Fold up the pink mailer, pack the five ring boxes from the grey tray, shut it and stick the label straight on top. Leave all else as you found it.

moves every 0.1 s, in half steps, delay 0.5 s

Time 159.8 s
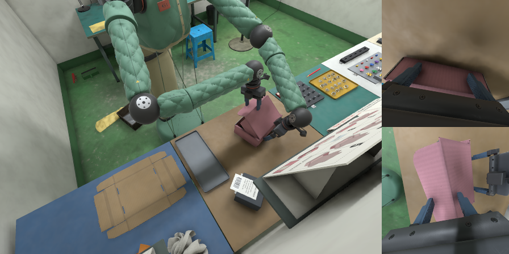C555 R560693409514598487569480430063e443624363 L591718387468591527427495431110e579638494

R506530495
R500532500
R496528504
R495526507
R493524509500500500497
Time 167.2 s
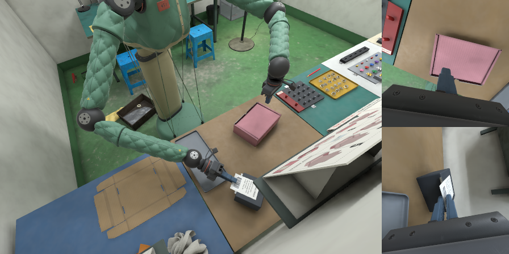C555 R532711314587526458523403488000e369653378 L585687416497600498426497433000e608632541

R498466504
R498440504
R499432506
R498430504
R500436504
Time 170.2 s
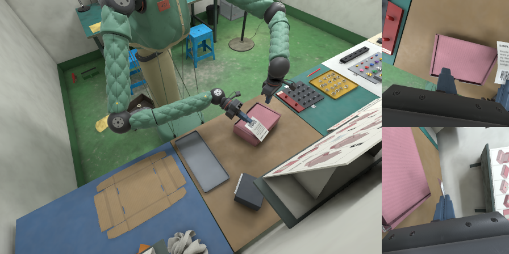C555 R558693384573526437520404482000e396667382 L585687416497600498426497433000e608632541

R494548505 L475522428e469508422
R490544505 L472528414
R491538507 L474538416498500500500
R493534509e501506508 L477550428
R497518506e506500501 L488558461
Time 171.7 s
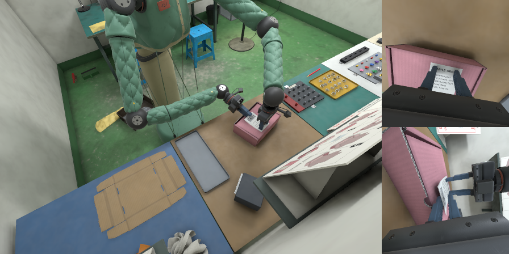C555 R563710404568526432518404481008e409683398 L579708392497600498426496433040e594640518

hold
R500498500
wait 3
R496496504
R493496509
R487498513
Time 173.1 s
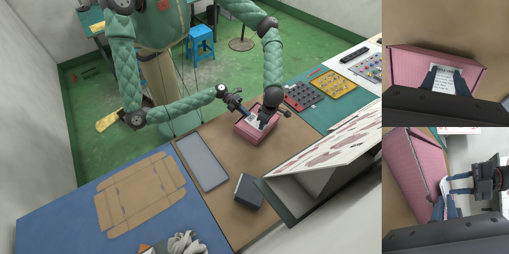C555 R561710406568526432518404481008e408683398 L579708392497600498426496433040e594640518

R425472495511500511500e445470469 L496486504
R428462460515500515500e442452453 L485480515
R435458444518500518510e445442447 L474480528
R440456431520500518500e449434442 L467490539
R446458431520500518500e455430444 L467500539
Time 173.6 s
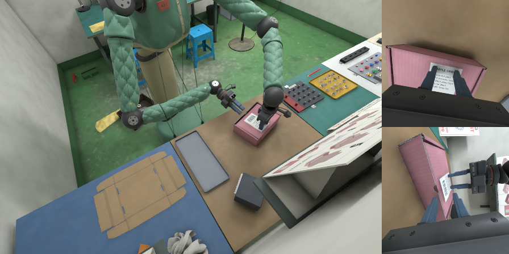C555 R549708414568529433520404480050e400684399 L579708392496600498426496433040e594640518

R453460426518500520500e461428445 L476510528
R459458421518500520500e467424447 L487514515
R465460423520500518500e471424450 L496514504
R465458421520502518500 L498514502
R470462434516500517500 L500506502
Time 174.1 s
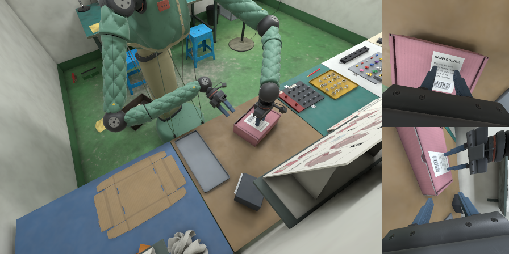C555 R533700402563547438533412466060e387672388 L574705397497600498426496433040e596640522

R478472452511500513500
R490484475507500507500 L500496502
R497492492 L496486504
L487480515e504492498
L474480528
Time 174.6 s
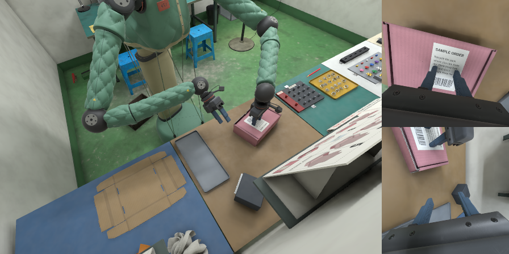C555 R522690382553567448547425453060e376653375 L571708399497600498426496433040e596643524

L467490535
L469500535
L480508524
L489514513
L494516505
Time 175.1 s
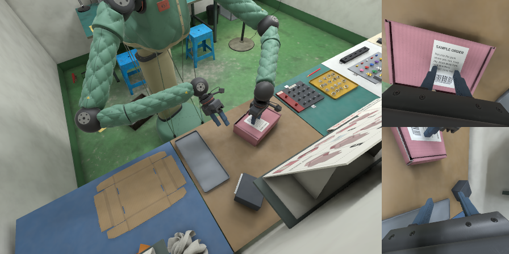C555 R520687377550571451550430450060e374646372 L569706402497600498426496433040e598641526

L498514502
L500506502
hold
R500498502
L500506504
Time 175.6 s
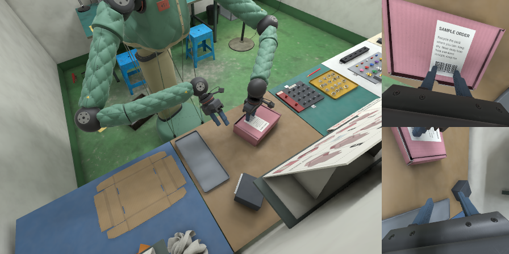C555 R520687377550571451550430450060e374646372 L564709407496600498426496433040e597644529

L500500504
L502472504
L507440509500500500520
L524416524e525462512
L544416542e535458531
L567430556e537462549
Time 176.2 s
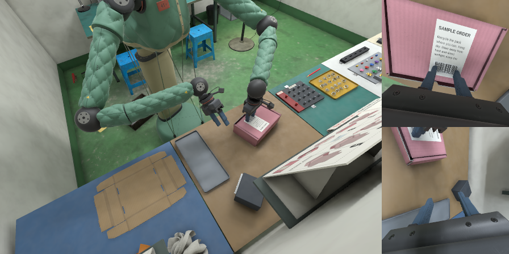C555 R520687377550571451550430450060e374646372 L564709406497600498426496433040e597644529

L578450563e533470559
L584456567e532470565
L583458569e530468566
L583458569
L583456569
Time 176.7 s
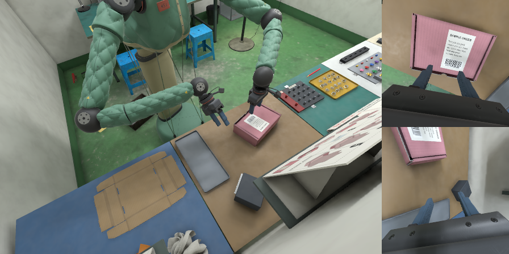C555 R520687377550571451550430450060e374646372 L571693412497600498426496433060e603638534

L570462560
L554470545
L530482525
hold
hold
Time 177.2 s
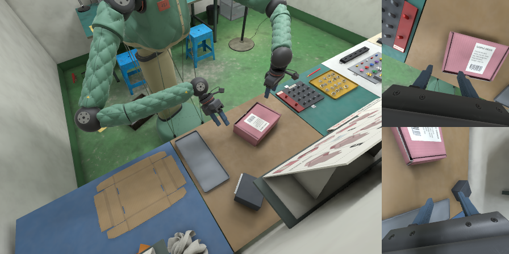C555 R520687377550571451550430450060e373646372 L594681431497600498426496433060e613627557

hold
hold
hold
hold
hold
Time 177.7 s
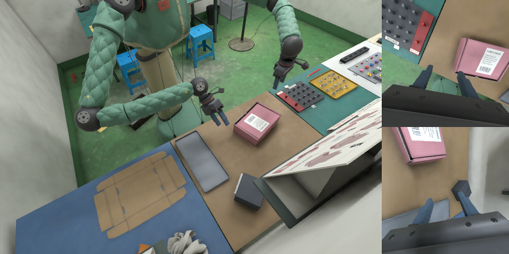C555 R520687377550571451550430450060e373646372 L601677436496600498426496433060e615625564

hold
hold
hold
hold
hold
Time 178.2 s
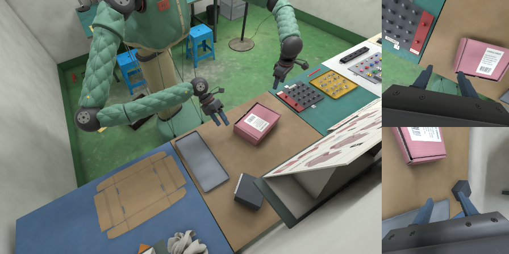C555 R520687377550571451550430450060e373646372 L601677437497600498426496433060e615625564

hold
hold
hold
hold
hold
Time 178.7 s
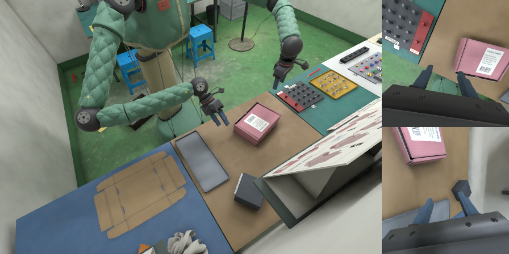C555 R520687377550571451550430450060e373646372 L601677436497600498426496433060e615625563

done
